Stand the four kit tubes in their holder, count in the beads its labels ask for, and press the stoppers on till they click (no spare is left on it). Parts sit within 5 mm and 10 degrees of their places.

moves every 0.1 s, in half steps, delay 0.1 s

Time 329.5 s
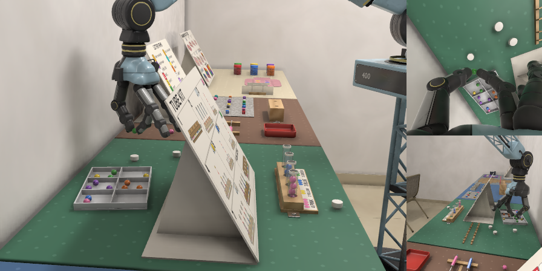C516 R457573539498600501585502447008t500483676i530616664m500515678r470616664e544445589

R595460572
R605464558
R612470537
R618476516
R622480492499500496500e567438505
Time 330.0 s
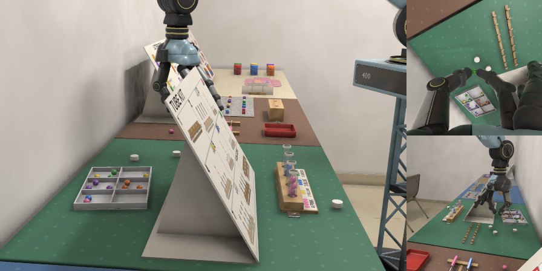C516 R485563556498600501585502447008t500483676i530616664m500515678r470616664e563423600

R622484474e562446493
R616488458
R611492444
R608494435
R605498430
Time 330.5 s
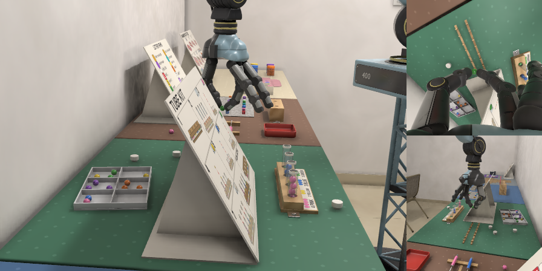C516 R516560546499600500585501447008t500483676i530616664m500515678r470616664e580408596

R602502425
R597506420
R593514420
R586524423
R570538437
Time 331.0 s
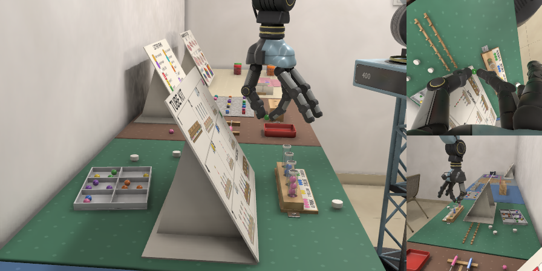C516 R542562526499600501585501447008t500483676i530616664m500515678r470616664e588402582

R549548453
R527544474
R511534488
R502518499
hold
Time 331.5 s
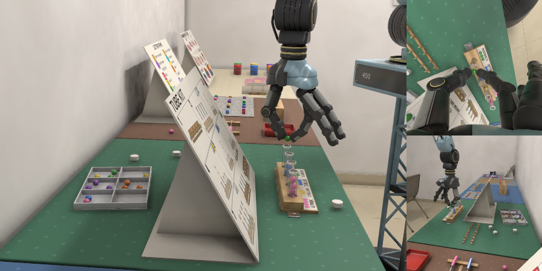C516 R551572517500600500585500447008t500483676i530616664m500515678r470616664e583405571

hold
hold
hold
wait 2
R500504502
R500508502
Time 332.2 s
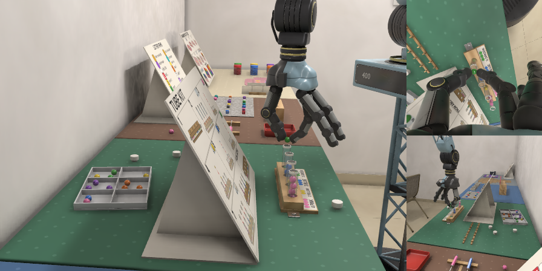C516 R551572517500600500585500447008t500483676i530616664m500515678r470616664e582405571

R501510502
R501508502m500498499
R500506500t500501500m500499500
R500506500t500499500m500501500
hold
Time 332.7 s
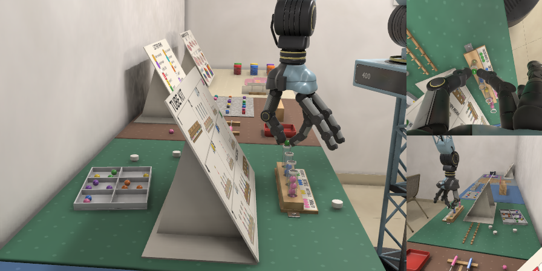C516 R551574517500600500585500447009t500483676i530616664m500515678r470616664e581406570

Rt500498500m500501500
Rt500497500i500503498m500503500r500503498
Ri500506496r500506496
Ri500507495r500506495
Ri500505496r500505496
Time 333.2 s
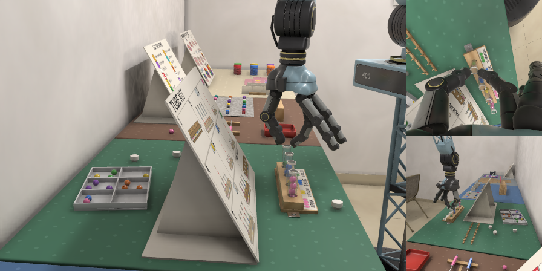C516 R551575518500600500585500447014t500480676i530621661m500518678r470620661e581406570

hold
Ri500502498r500502498
hold
Rr500501499
R500498500i500502498r500504496
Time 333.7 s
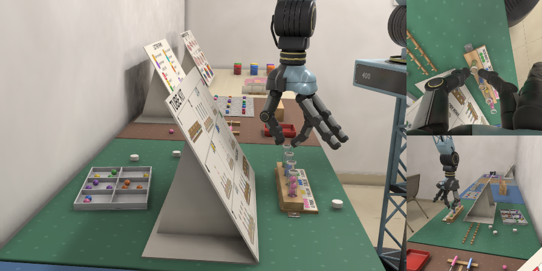C516 R551575518500600500585500447015t500480676i530623659m500518678r470621660e581406570

R498484500i500503497
R493466504
R471450517
R445444536500496500500r500503498
R419450551500490500500
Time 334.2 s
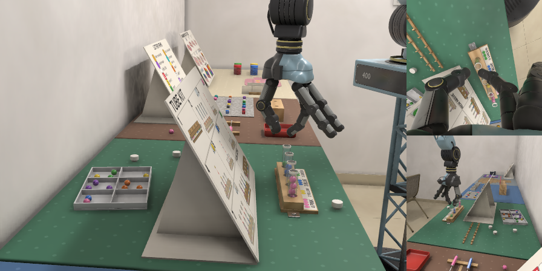C516 R549568519500600500585500447015t500480676i530622659m500518678r470622659e585404574

R402462562500482500500
R390476565500478498500
R389488564500476498500
R385496561500474500500
R384500557500470502500
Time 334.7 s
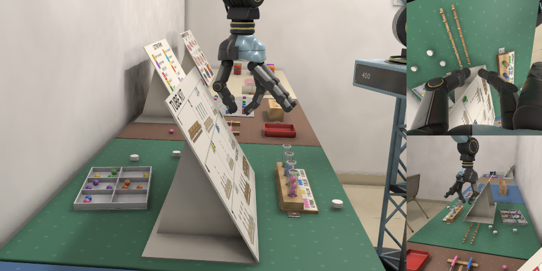C516 R521559536501600500593499464015t500480676i530622659m500518678r470625657e581407591

R380508548500470502500
R378514535500470502500
R375520511501470502500e426574524
R375522489501468502500
R379526463501468502500
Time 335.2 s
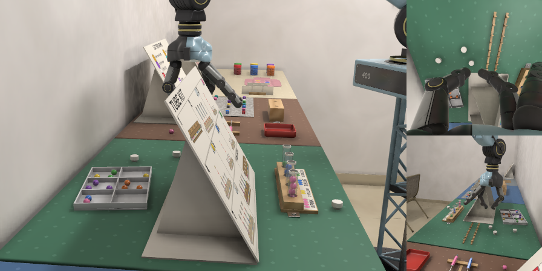C516 R489562545501600500600499491015t500480676i530622659m500518678r470625657e565423603

R386526444501470504500
R395526426501472504500
R402528417499472504500
R407536412499474504500
R415544414501478504500
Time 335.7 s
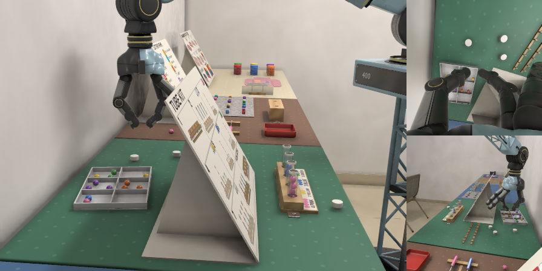C516 R460569529501600500598499518015t500480676i530622659m500518678r470625657e544446594

R429556424501482502500
R446564439500486502500
R468560463
R486546482
R498524491
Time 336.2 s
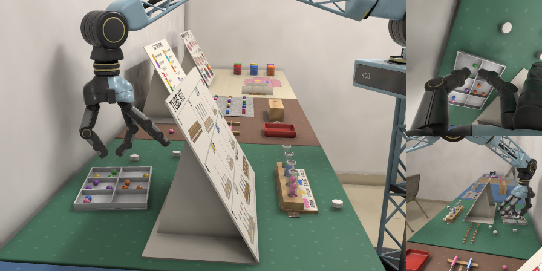C516 R445583515501600500595499530015t500480676i530622659m500518678r470625657e532469578

hold
R500498498
hold
hold
hold
hold
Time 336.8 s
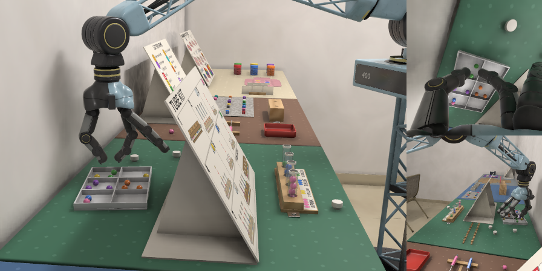C516 R445585514500600500595500530015t500480676i530622659m500518678r470625657e532471577

R498512500
R496526499
R496528499
R498520500
R498510500
R494504499
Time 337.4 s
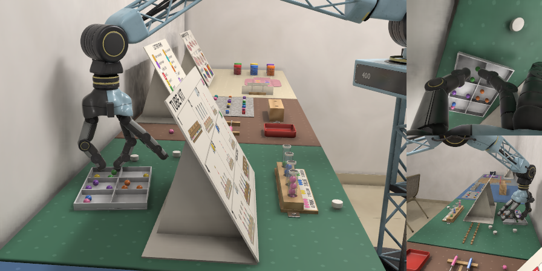C516 R445590514500600500595500530015t500480676i530622659m500518678r470625657e531474576

R492500498
R492498498
R492498498
R492500498
R493500496
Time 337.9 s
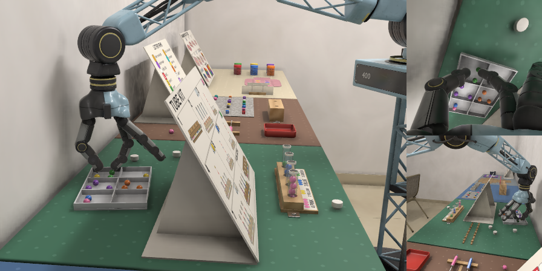C516 R443590513500600500595500530015t500480676i530622659m500518678r470625657e530476575

R491500496
R491500496
R492502498
R494500499
R496498499
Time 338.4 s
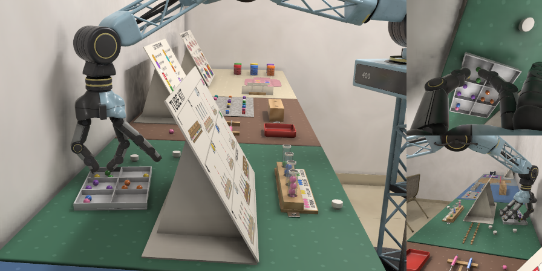C516 R441590512500600500595500530015t500480676i530622659m500518678r470625657e530478573

R500496500e501500504
R504494501e502496509
R509492504e503488511
R510490502e504486509
R508494502e502490507
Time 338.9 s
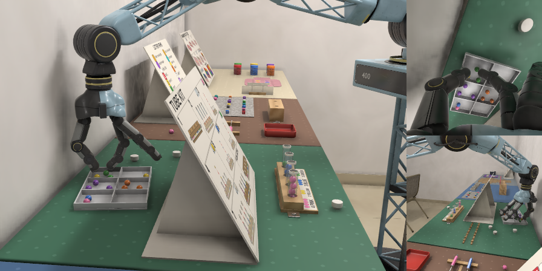C516 R441589513500600500595500530015t500480676i530622659m500518678r470625657e530478574

Re501496502
hold
hold
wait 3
R502510500
R502518500
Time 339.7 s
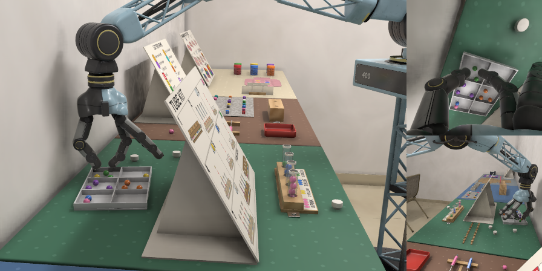C516 R442589513500600500595500530015t500480676i530622659m500518678r470625657e530476575

R502520500
R500516500t500501500i500502498m500498500
R500512500t500505500m500495500
R500508500m500495500
Rt500505500i500503497m500495500
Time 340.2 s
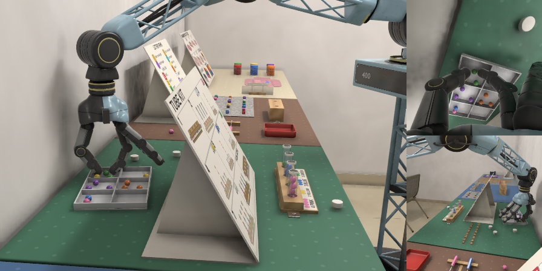C516 R442593513500600500595500530012t500481676i530622660m500517678r470625657e530479574

R502504500t500502500m500499500
Rt500502499i500502498m500497498r500498502
Ri500501499r500495504
Rt500503499i500500499m500495499r500494505
Ri500500499m500496499r500494505
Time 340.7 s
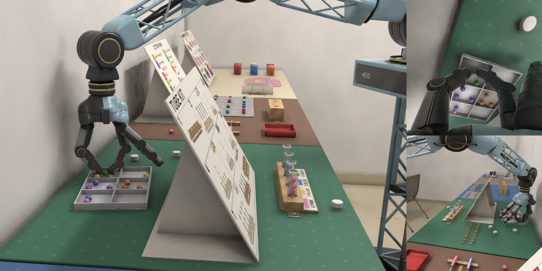C516 R442593513499600499595501530009t500482676i530620661m500514678r470624658e530478574

hold
hold
Ri500504497r500498502
hold
hold
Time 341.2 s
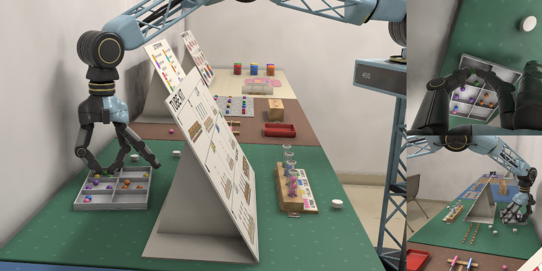C516 R442593513499600499595501530008t500482676i530615665m500514678r470617663e530478574

R502502500r500501499
R502500500
R502498500
R502496500m500497499r500499500
R500494500
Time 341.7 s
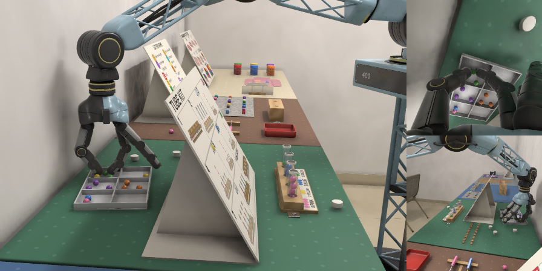C516 R442593513500600500595501530008t500482676i530619662m500514678r470617663e530478574

R500486500
R500474502
R511456513
R528440534
R546426553
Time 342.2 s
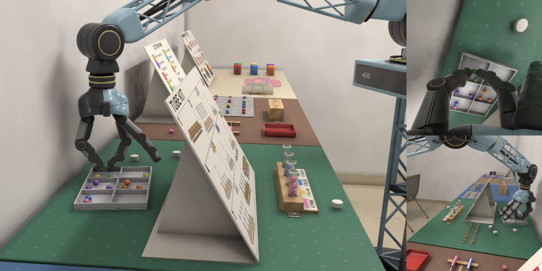C516 R443587514500600500595500530008t500483676i530619662m500514678r470616664e531474576

R562422563e541406574
R576426565e550404577
R585430565e558404573
R592434561e564406566
R599442556e568410559
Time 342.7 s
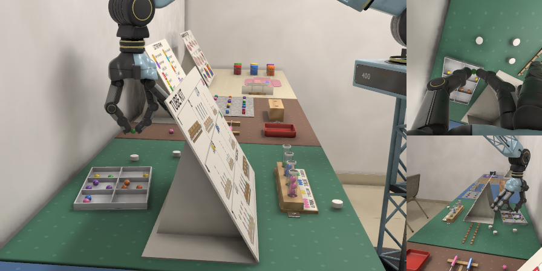C516 R460568529498600499595502530008t500483676i530619662m500514678r470616664e543449594

R607450550m500498499r500500501e572414549
R607456542i500506495m500500501r500509493e574422540
R570474524t500504500m500497501e548454523
R527492509e515486508
R502502500t500504500m500496500e496504501
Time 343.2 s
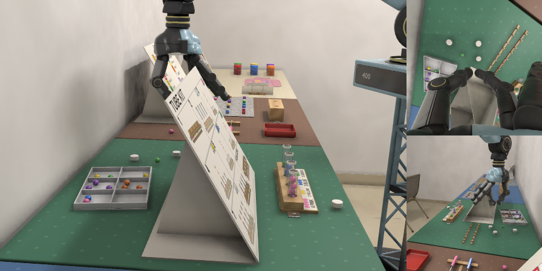C516 R484556540498600499595502530002t500485675i530622659m500511678r470622659e561427605

Rt500504501e496506501
Rt500501499i500500499m500496498r500498501
Rt500502499i500499501m500495498r500495504
Rt500502499i500498501r500494505
Ri500501499r500497503
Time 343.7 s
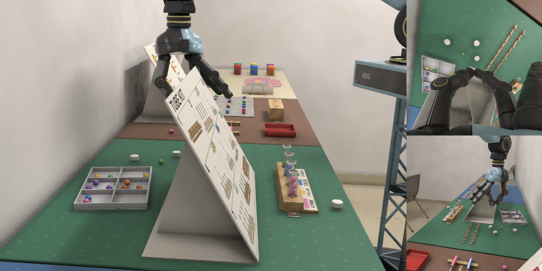C516 R485556541500600499595501530000t500488676i530621660m500508678r470623658e561428606

R496510499t500501500m500498499r500499501
R490526498t500496500i500502498m500504500r500503498
R483548494t500491500i500503497m500510500r500505496
R478564490t500491500i500503497m500511500
R474572489m500508500r500502498
